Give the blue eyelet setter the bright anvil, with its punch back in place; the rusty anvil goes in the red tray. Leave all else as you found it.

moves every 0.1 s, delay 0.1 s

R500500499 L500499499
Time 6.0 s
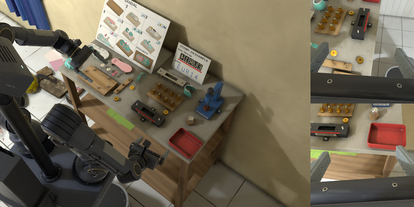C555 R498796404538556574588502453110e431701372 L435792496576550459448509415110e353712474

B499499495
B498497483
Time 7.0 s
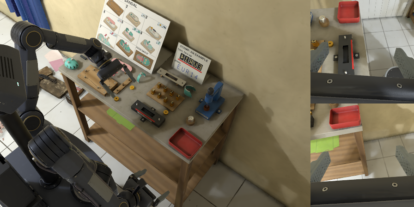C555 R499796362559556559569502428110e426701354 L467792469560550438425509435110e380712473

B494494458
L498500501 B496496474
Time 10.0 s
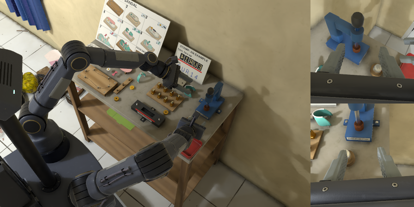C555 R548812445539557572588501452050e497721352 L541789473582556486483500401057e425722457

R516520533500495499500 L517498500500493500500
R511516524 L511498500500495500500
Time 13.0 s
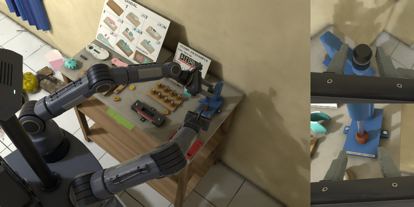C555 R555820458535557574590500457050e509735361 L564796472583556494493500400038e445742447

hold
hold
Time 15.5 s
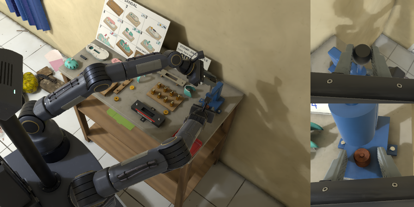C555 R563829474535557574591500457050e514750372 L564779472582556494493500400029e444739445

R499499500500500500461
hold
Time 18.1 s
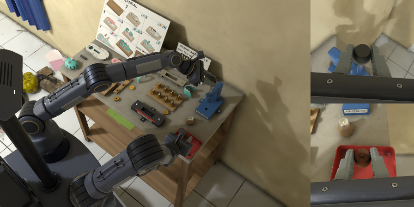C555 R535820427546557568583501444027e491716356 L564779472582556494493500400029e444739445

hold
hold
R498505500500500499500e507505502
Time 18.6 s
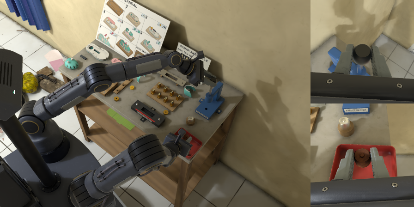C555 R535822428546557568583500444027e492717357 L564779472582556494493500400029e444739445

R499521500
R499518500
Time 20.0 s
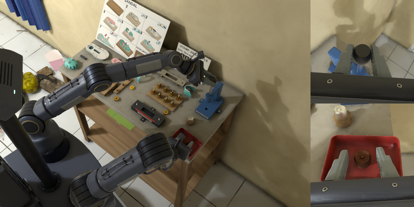C555 R535829428546557568583500444046e497722361 L564779472582556494493500400029e444739445

R503484530500498500500e490494517
R505492541500498500508e491499535
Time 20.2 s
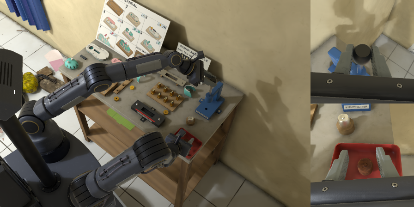C555 R535824431546557568583500444046e495720361 L564779472582556494493500400029e444739445

R505497543500498500500e492503540
R504497537500498499500e492504535
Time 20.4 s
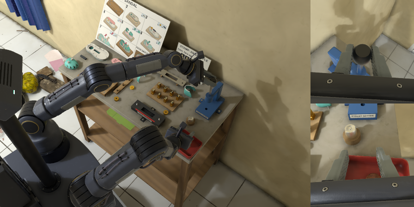C555 R537823439544557569584500446046e493719367 L564779472582556494493500400029e444739445

R502498525500498499500e494504524
R500498515e496503515
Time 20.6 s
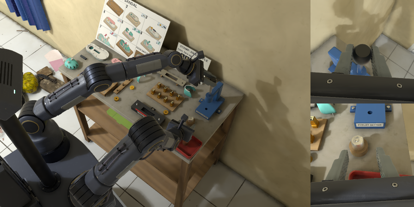C555 R538822448543557570585500447052e491720375 L564779472582556494493500400029e444739445

R500499507e499502507
Re500501503
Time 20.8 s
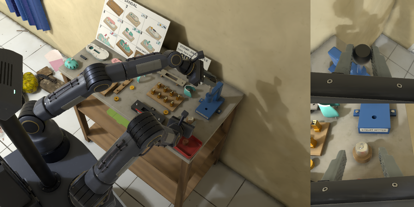C555 R538822451543557570585500448054e490720378 L564779472582556494492500400029e444739445

hold
hold
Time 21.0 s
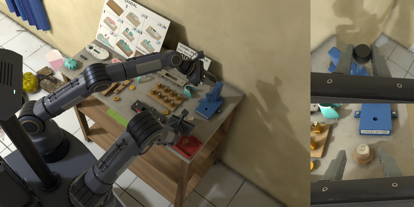C555 R538822452543557570585500448054e490721379 L564779472582556494492500400029e444739445

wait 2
R501504503
R503509506
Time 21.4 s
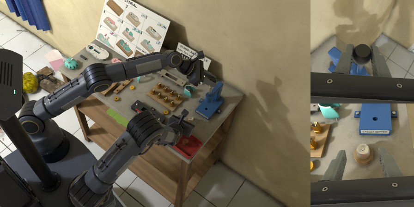C555 R538822452543557570585500448054e490721379 L564779472582556494493500400029e444739445

R505514511
R507516513500499500500
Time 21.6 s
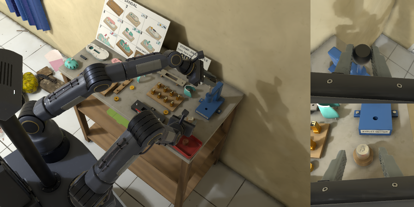C555 R539824453543557570585500448054e491722381 L564779472582556494493500400029e444739445

R506514513
R504510509
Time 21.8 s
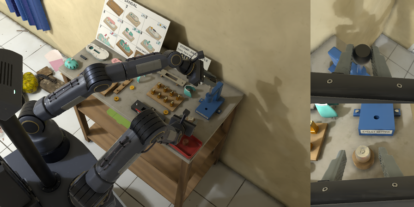C555 R541828456543557570586500448054e493726384 L564779472582556494493500400029e444739445

R501505505
hold
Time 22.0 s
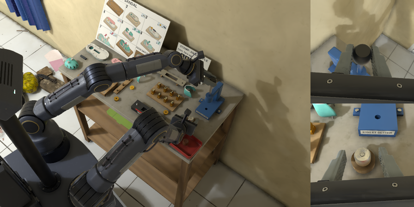C555 R542830458542557570586500449054e494728386 L564779472582556494493500400029e444739445

R499499500
R499499500500500500460
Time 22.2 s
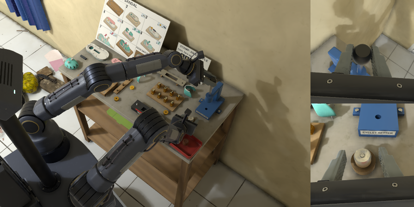C555 R542831459542557570586500448054e494729386 L564779472582556494492500400029e444739445

R499499500500500500460
R499499500500500500460
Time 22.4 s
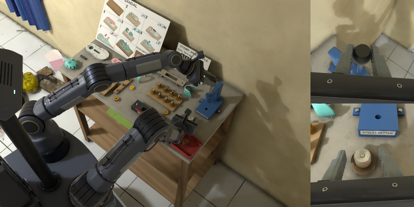C555 R542831459542557570586500448053e494729386 L564779472582556494493500400029e444739445

R499499500500500500460
R499499500500500500469
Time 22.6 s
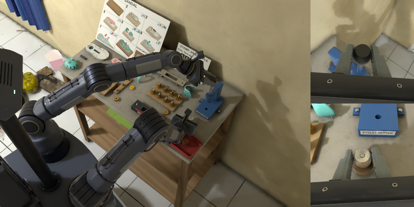C555 R542831459542557570586500448028e495729386 L564779472582556494493500400029e444739445

hold
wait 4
R499494500
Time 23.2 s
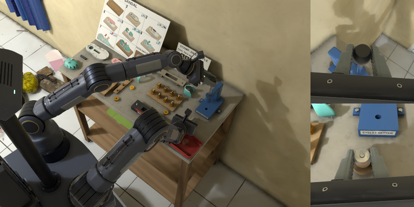C555 R542831459542557570586500448027e495729386 L564779472582556494493500400029e444739445

R499490500
R499486500
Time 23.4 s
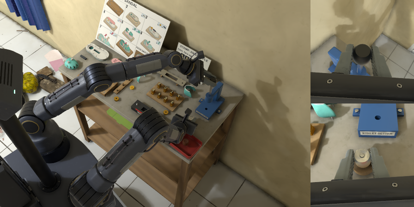C555 R543830459542557570586500448027e494728386 L564779472582556494493500400029e444739445

R500484500
R506483502500499500500
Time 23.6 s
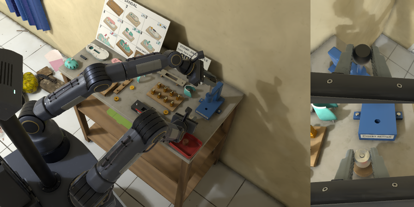C555 R543827459542557570586500448027e494727384 L564779472582556494492500400029e444739445

R514485504500497500500
R524489506500495500500
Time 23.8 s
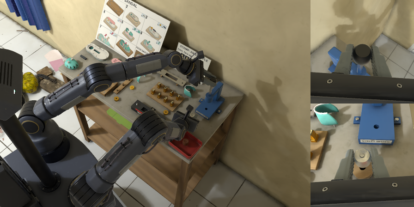C555 R544824459541558571586500449027e493725382 L564779472582556494492500400029e444739445

R529493506500493500500
R525496505500494500500
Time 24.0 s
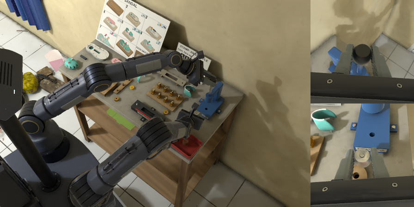C555 R550822461538558572588500453027e498727377 L564779472582556494493500400029e444739445

R517496502501496499500
R507496502
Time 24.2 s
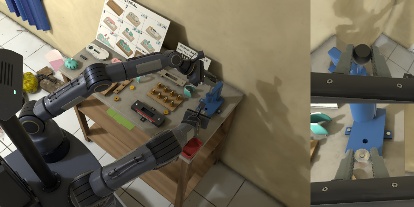C555 R555822462535558574590500457027e505733369 L565779472582556494493500400029e444739445

hold
hold
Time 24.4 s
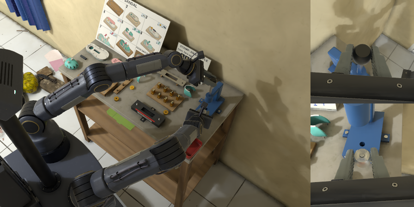C555 R557821462535557574591500458027e508736366 L564779472582556494493500400029e444739445

R498499500
R499499500
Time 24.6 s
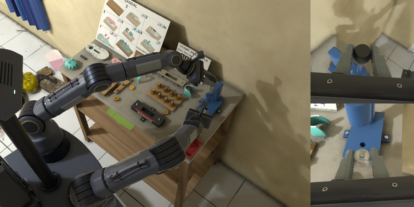C555 R557821462535557574591500458027e508736366 L564779472582556494493500400029e444739445

R501500504
R503501510
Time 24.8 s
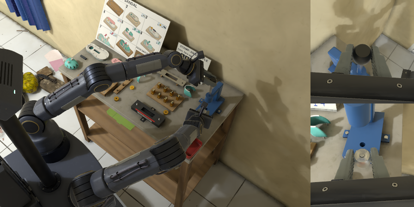C555 R557821462535557574591500458027e508736366 L564779472582556494493500400029e444739445

R506502518
R509503524
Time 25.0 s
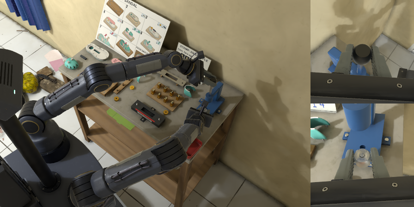C555 R558822465535557574591500458027e509738366 L564779472582556494493500400029e444739445

R510503524
R508503518
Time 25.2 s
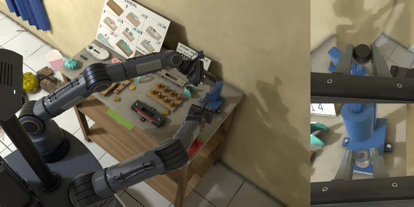C555 R561823470535557574591500458027e512742368 L564779472582556494493500400029e444739445

R503504510
R499505504
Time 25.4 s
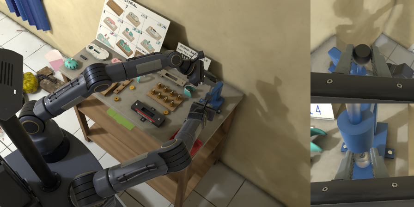C555 R562824473535557574591500458027e514747369 L565779472582556494493500400029e444739445

R498504501
R498504500
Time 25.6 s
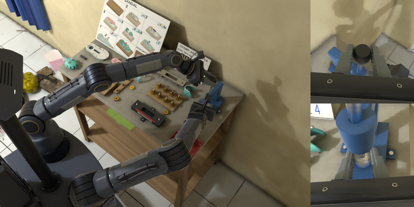C555 R562825474535557574591500458027e514748370 L564779472582556494493500400029e444739445

R498504500
R498503500
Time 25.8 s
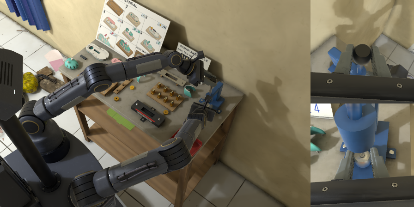C555 R562826474535557574591500458027e514749371 L564779472582556494493500400029e444739445

R498501500
hold
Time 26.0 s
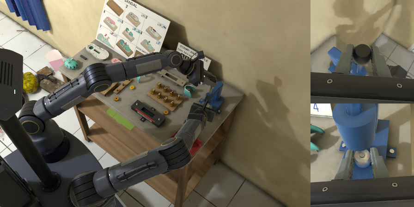C555 R562827474535557574591500458027e514749371 L564779472582556494493500400029e444739445

R498499500
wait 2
R498501500
R498503500
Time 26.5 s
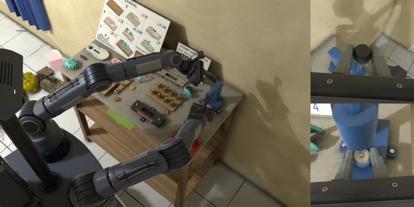C555 R562827474535557574591500458027e514749372 L564779472582556494493500400029e444739445

R498504500
R499504500499500500521
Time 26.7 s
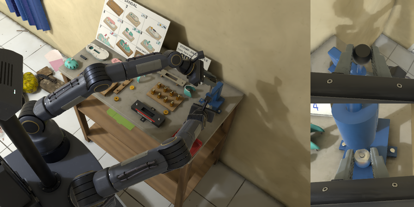C555 R562828474535557574591500458027e514749372 L564779472582556494493500400029e444739445

hold
hold
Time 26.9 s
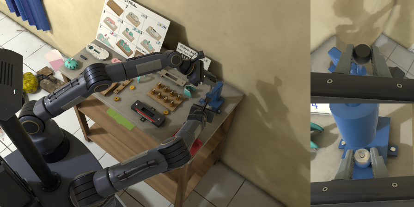C555 R562829474534557574591500458027e514750372 L564779472582556494493500400029e444739445

hold
hold
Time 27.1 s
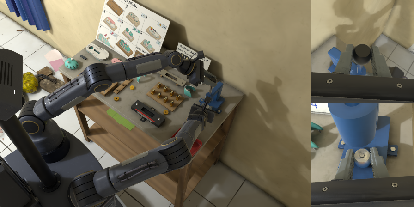C555 R563829474534558574591500458030e515750372 L564779472582556494493500400029e444739445

hold
hold
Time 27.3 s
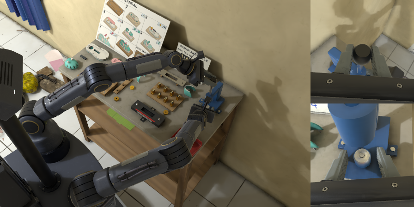C555 R563829474535558574591500458048e515750372 L564779472582556494493500400029e444739445

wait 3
R497500499
hold
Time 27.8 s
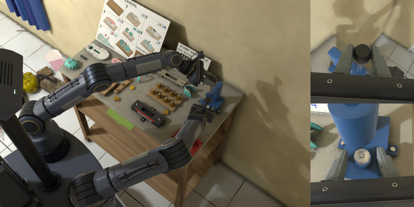C555 R563829474535558574591500458048e515750372 L564779472582556494493500400029e444739445

hold
hold
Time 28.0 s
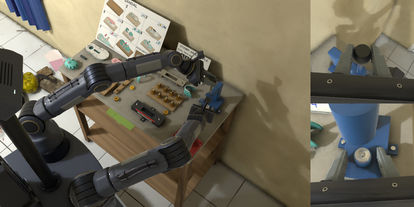C555 R562829474535558574591500458048e514750373 L564779472582556494493500400029e444739445

R496496495
R492492488 L498500500
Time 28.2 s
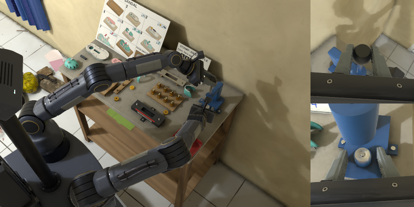C555 R562829474534558574591500458048e514750373 L564779472582556494493500400029e444739445

R487485477 L498505500
R483479467 L498512500
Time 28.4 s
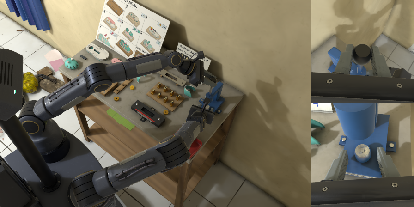C555 R561827470535558574591500458048e513746372 L565779472582556494492500400029e444739445

R480473462 L498521500
R479470460500500500500 L498528500
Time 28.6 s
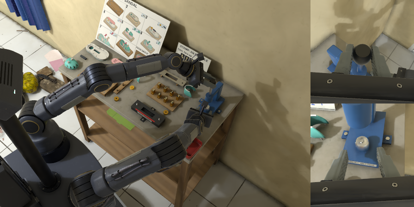C555 R557822463535558574591500458048e509738369 L564783472582556494492500400029e444739445

R480469461e484473460 L498529500e505509501
R482472467e487481460 L498524500
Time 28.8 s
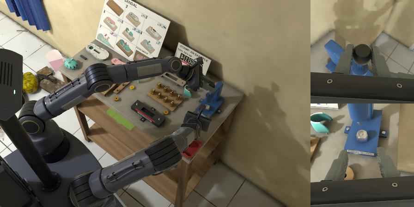C555 R553816454535557574590500457048e504730362 L564789472582556494493500400029e444740446

R486479475e491488468 L498517500
R490488485e495495479 L498510500500500500527
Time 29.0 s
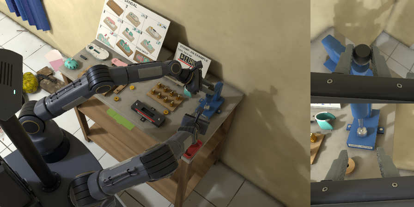C555 R550810447535557574590500457048e501725354 L564794472582556494493500400029e445742446

R495494494e499500490 L499504501
Re501502496
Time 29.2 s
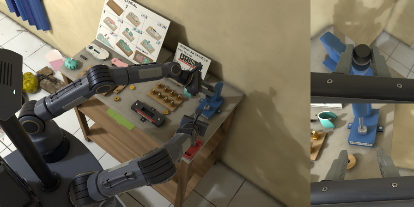C555 R548808445535557574590500457048e499723349 L564796472582556494493500400029e446743447

hold
L498499500
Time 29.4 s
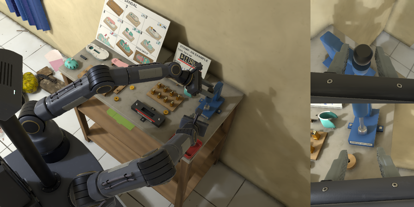C555 R548808445535557574591500458048e499723348 L565796472582556494492500400051e446743447

hold
hold
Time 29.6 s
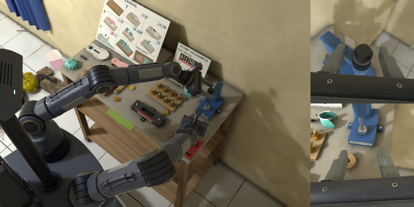C555 R548808445535557574591500458048e499724348 L564797472582556494493500400056e446743447

hold
hold
